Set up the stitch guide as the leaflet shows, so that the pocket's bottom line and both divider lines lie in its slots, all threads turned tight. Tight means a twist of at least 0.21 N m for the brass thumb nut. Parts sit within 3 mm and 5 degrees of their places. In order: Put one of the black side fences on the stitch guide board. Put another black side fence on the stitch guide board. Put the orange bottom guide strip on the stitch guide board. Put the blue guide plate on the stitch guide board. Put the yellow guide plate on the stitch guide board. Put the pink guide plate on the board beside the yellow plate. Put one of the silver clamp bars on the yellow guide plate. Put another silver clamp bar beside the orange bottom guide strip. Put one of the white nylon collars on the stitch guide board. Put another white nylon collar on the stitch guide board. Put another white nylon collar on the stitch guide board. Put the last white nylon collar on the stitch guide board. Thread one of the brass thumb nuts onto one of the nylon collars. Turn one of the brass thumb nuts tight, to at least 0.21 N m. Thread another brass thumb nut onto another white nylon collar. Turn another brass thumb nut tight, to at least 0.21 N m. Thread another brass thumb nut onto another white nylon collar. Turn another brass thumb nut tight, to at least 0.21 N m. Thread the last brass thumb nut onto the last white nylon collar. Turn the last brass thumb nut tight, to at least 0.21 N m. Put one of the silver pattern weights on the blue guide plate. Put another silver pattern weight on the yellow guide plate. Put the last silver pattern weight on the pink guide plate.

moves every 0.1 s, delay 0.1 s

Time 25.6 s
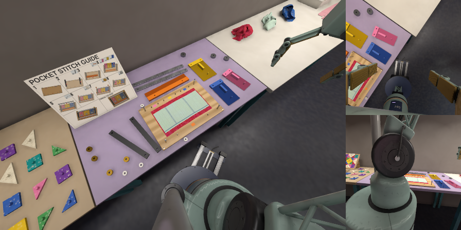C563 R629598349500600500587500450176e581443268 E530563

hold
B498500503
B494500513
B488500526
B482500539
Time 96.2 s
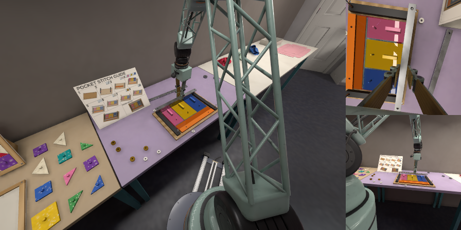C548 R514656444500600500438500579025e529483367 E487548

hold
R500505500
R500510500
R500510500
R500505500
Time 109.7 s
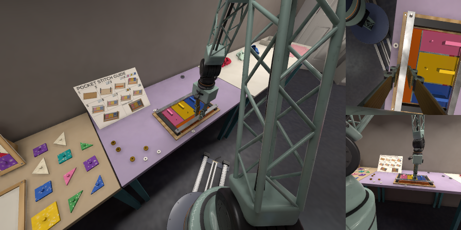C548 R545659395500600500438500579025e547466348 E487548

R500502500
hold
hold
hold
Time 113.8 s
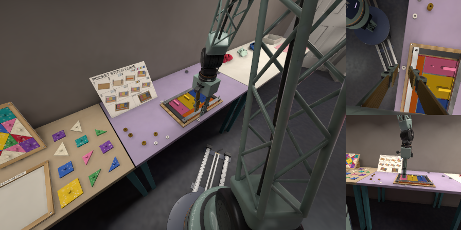C548 R543646394500600500438500579038e546459336 E487548

R458503474
R453502469
R452502469
R452503469
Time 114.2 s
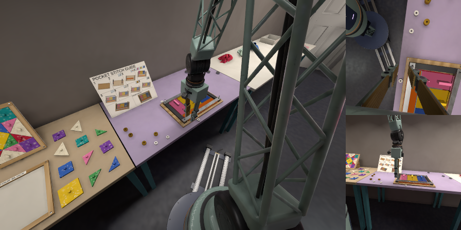C548 R526647383501600501438500579038e536457332 E487548

R451504469
R452505470
R453508470
R458513473
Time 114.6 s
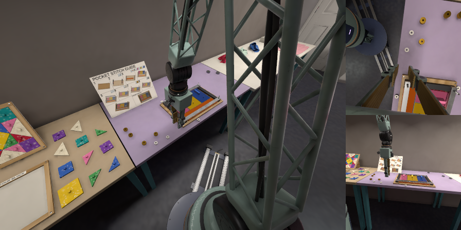C548 R506649370502600501438500579038e523456326 E487548

R465518477
R477519485
R488517493
R497510498
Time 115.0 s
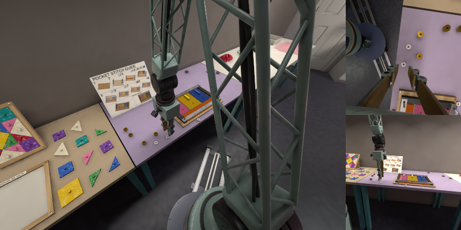C548 R493656362502600501438500579038e511459327 E487548

hold
hold
hold
R500509500
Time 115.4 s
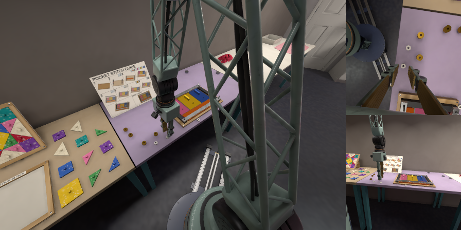C548 R493658362500600500438500579038e510461330 E487548

R500518500
R499523500
R500521499
R500517500
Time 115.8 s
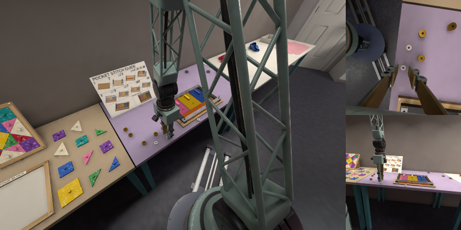C548 R492665362500600500438500579038e507465336 E487548

R500513500
R500506500
R500502500
hold
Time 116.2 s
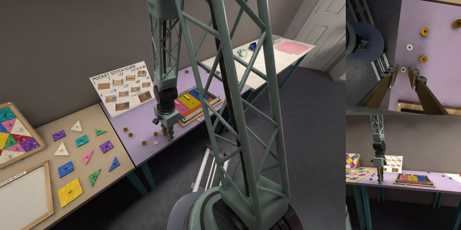C548 R493670362500600500438500579038e504469341 E487548

R500500500500500500462
hold
hold
hold
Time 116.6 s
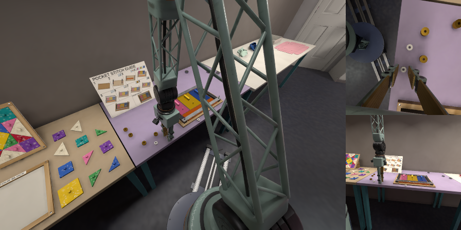C548 R493670362500600500438500579031e504469341 E487548

hold
hold
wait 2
R500492500
R500482501
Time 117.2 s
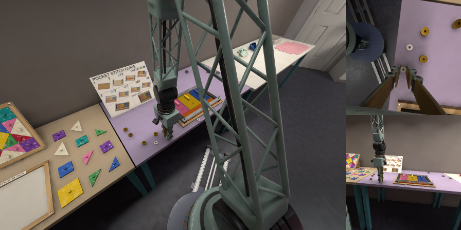C548 R493670362500600500438500579021e504469341 E487548

R503469504
R508462508
R517462516
R524470525
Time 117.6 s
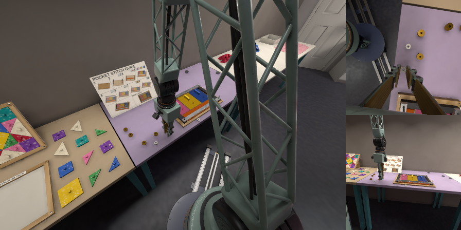C548 R494658363500600500438500579021e511461331 E487548

R530482533
R534491536
R535499537
R535502536
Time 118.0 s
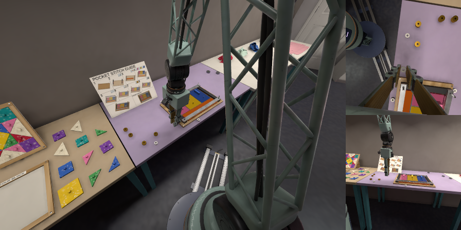C548 R505649375498600499438500579021e523457329 E487548

R531503533
R527504527
R518507519
R511508512
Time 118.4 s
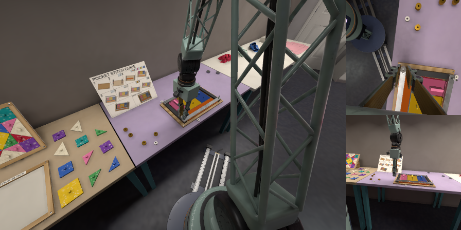C548 R518650389498600499438500579021e531460337 E487548

R505506506
hold
hold
hold
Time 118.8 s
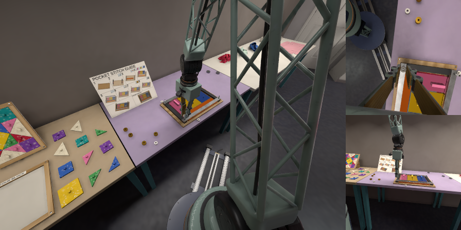C548 R521652392500600500438500579021e532462340 E487548

R500501500
R500502500
R500504501
R500505500
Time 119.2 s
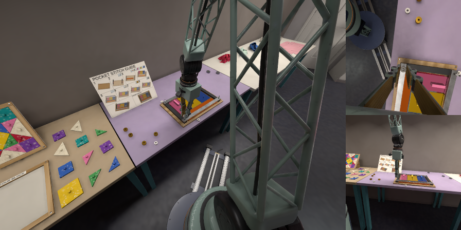C548 R521652392500600500438500579021e532462340 E487548

R500506500
R500507500
R500512500
R500516500
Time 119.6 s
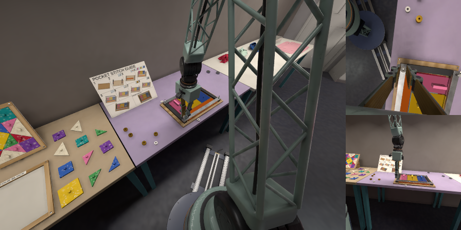C548 R521655392500600500438500579021e531464342 E487548

R500514500
R500507500
R500502500
hold
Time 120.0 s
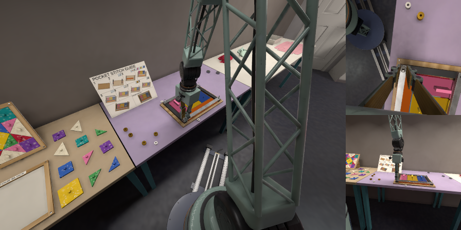C548 R521660392500600500438500579021e530467347 E487548

hold
R500501500500500500513
hold
hold
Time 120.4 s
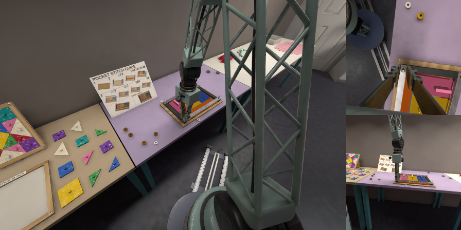C548 R521660392500600500438500579023e530467347 E487548

hold
R500495500
R500487499
R492479493
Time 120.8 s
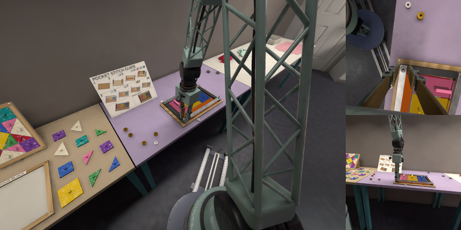C548 R521660392500600500438500579034e530467346 E487548

R479477482
R468482472500500500504
R463489467
R461494466
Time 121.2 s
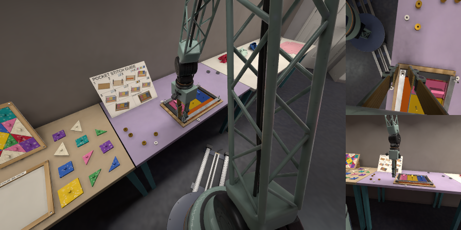C548 R513651386500600500438500579036e527460336 E487548

R460498464
R460500464
R459501464
R460502465
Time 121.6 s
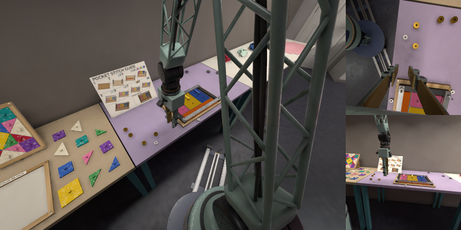C548 R497650371501600501438500579038e517457326 E487548

R460505464
R463509467
R468514471
R478517480
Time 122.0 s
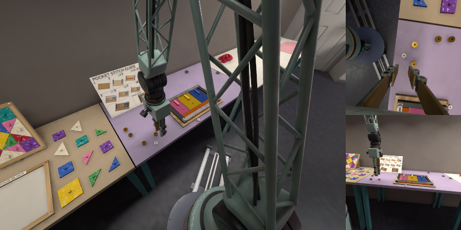C548 R481651357501600502438500579038e505457319 E487548

R487517489
R495512496
R498507499
hold
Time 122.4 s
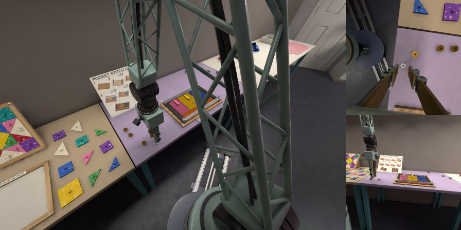C548 R474658351501600501438500579038e497461321 E487548

hold
R500509500500500500500
R500517499
R500523500
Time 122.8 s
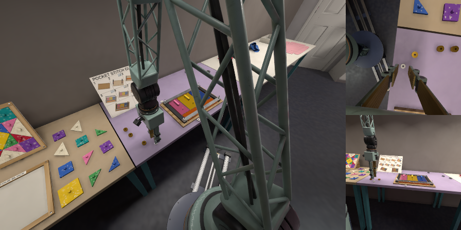C548 R474659351500600500438500579038e496462323 E487548

R501521500
R500518500
R500513499
R500506499
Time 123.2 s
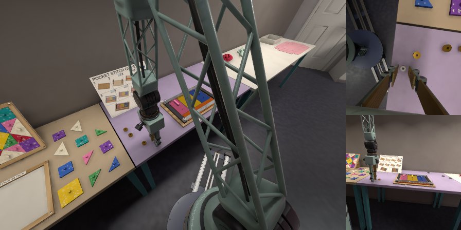C548 R474668351500600500438500579038e491468330 E487548

R500502500
hold
R500500500500500500462
R500500500
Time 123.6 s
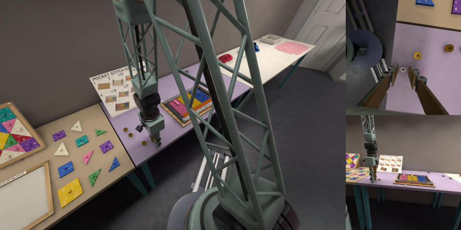C548 R474670351500600500438500579038e489469332 E487548

hold
hold
hold
hold
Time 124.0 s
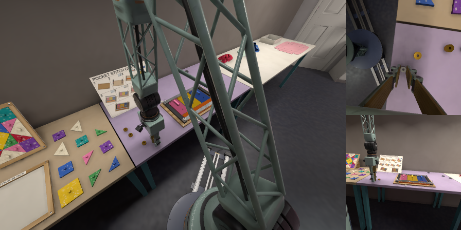C548 R474670351500600500438500579020e489469332 E487548

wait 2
R501490500
R503478502
R513467510
R523465520
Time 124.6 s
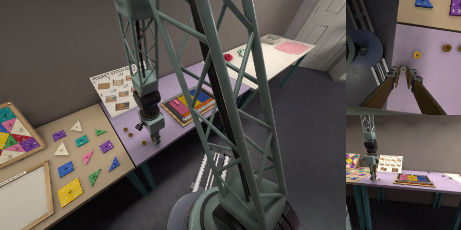C548 R475665351500600500438500579020e492466328 E487548

R534469528
R540477533
R544486537
R546491538
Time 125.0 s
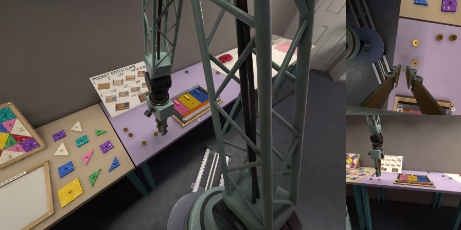C548 R487653361498600499438499578020e510458324 E487548

R546495538
R547497537
R547498537
R547499538
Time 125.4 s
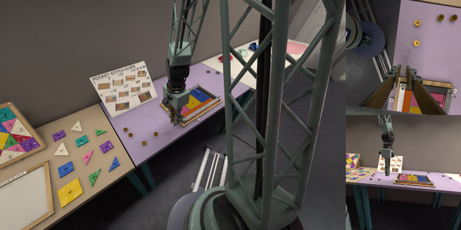C548 R506650377498600499438500579020e524458331 E487548

R546500538
R546501537
R546501537
R546501538
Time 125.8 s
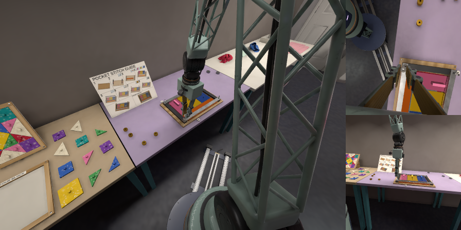C548 R525649392498600499438500579020e536461338 E487548

R547501539
R547501538
R546501538
R546501538
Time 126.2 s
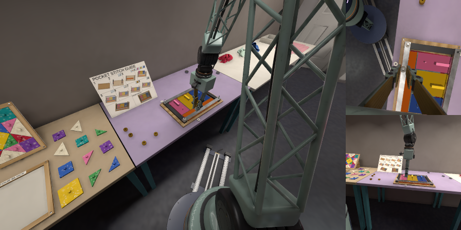C548 R544649408498600499438500579020e547465346 E487548

R546502538
R546501538
R546502538
R547501538
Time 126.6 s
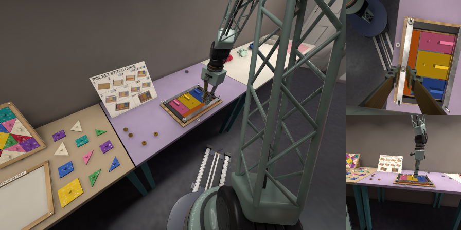C548 R562649424498600499438500579020e558470353 E487548

R547501538
R546501538
R542503535
R537506531
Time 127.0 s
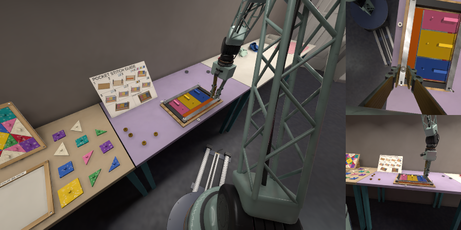C548 R581649439499600499438500579020e568478361 E487548

R527508522
R518509514
R508506507
hold
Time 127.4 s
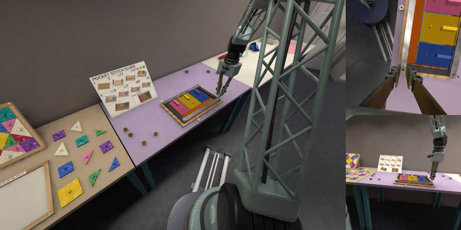C548 R593651449499600499438500579020e575484367 E487548

R500501500
hold
hold
hold
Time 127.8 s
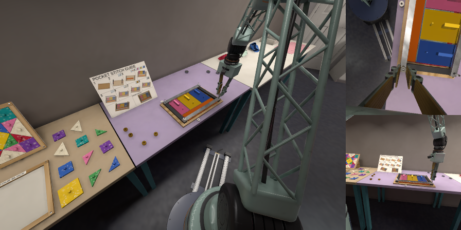C548 R594652449500600500438500579020e575484367 E487548

R500501500
R500502500
R500504500
R500505500
R500506500
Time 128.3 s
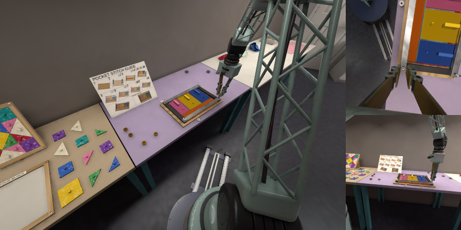C548 R594653449500600500438500579020e575485368 E487548

R500507500
R500512500
R500516500
R500513500
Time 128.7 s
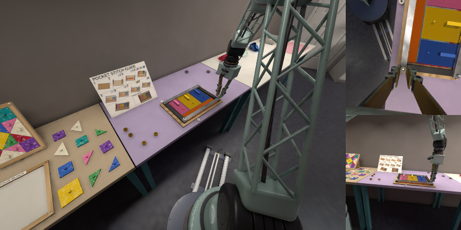C548 R594656449500600500438500579020e575487369 E487548

R500507500
R500502500
hold
hold
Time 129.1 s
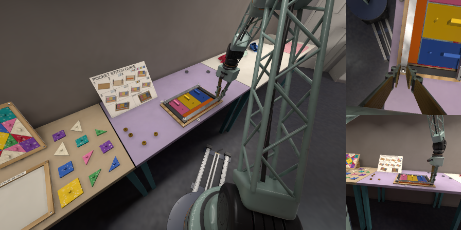C548 R594660449500600500438500579020e576489371 E487548

R500501500500500500514
hold
hold
hold
hold
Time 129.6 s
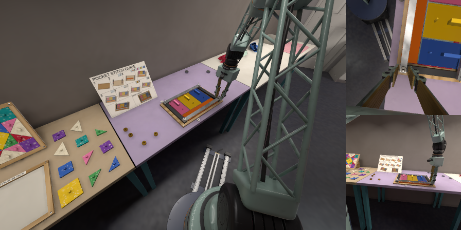C548 R594660449500600500438500579034e576489371 E487548

hold
R499495500
R499485499
R491478490500506500504
R479477476500516500500
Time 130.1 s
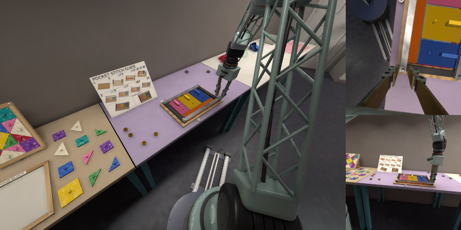C548 R593656449500600500439500579034e575487370 E487548

R469482465500525500500
R464489459500530500500
R463495458499533500500
R462498458498534501500
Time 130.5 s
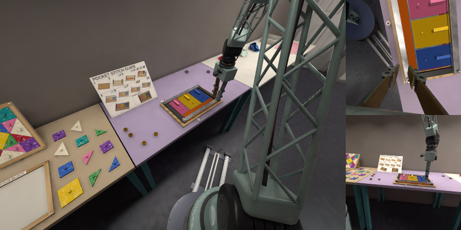C548 R580650434501600502472498596036e568476359 E487548

R462499457498535501500
R462501457498535502500
R461502456498534502500
R463504458498534501500
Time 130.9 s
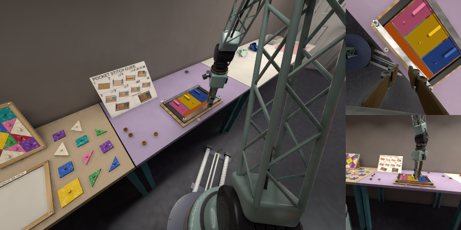C548 R564650416501600502523498597038e559468350 E487548

R465508460498534501500
R469513465498534502500
R477517474498530502500
R486518486498524502500
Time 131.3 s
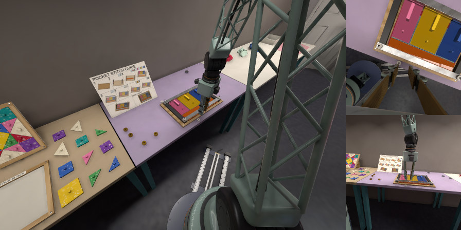C548 R551654401501600501566498575038e550464345 E487548

R495514494499515501500
R499507498499506501500
R499501499499501501500
hold
